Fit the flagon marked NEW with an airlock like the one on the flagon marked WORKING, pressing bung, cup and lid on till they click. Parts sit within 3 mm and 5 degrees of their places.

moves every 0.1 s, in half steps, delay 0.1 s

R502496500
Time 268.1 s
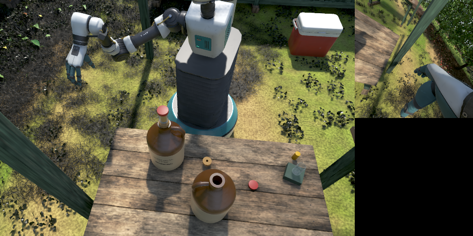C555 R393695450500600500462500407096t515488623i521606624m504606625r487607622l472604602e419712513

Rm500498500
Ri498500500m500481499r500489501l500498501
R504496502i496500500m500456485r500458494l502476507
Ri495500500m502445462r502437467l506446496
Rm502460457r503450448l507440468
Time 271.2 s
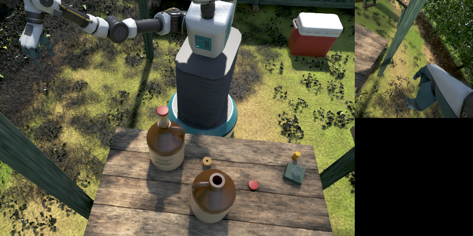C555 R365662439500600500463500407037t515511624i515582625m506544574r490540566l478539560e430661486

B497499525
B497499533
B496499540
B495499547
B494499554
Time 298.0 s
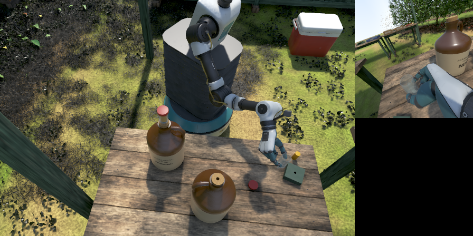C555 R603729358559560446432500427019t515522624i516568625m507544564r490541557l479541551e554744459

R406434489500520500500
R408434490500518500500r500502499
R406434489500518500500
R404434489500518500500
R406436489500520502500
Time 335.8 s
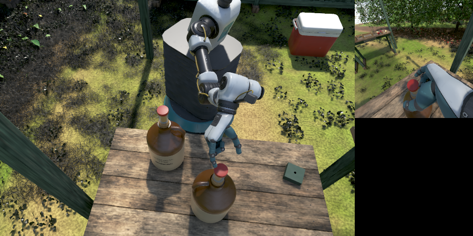C555 R537671335535574442413502450050t515504625i514594625m506544574r490540566l478539559e534698425

R473438518i500498500
R478448513
R483456512
R492472508
R497486505
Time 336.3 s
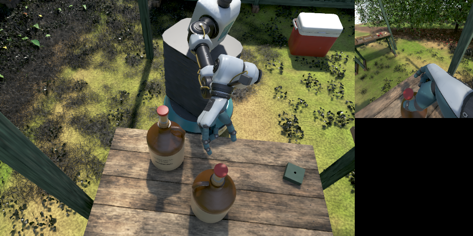C555 R530656339535574442413502450048t515504625i515590625m506544574r490540566l478539559e536687424

hold
hold
hold
hold
hold
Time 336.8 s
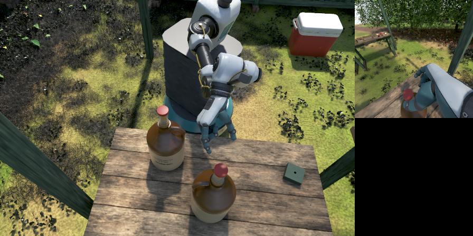C555 R530655339535574442413502450048t515504625i515590625m506544574r490540566l478539559e536686424

hold
hold
hold
hold
hold
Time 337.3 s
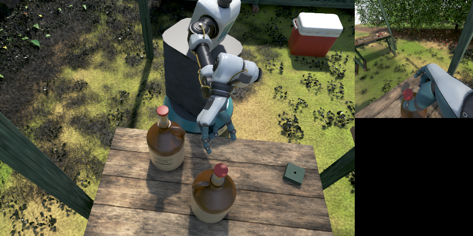C555 R530655339535574442413502450048t515504625i515590625m506544574r490540566l478539559e536686424

done
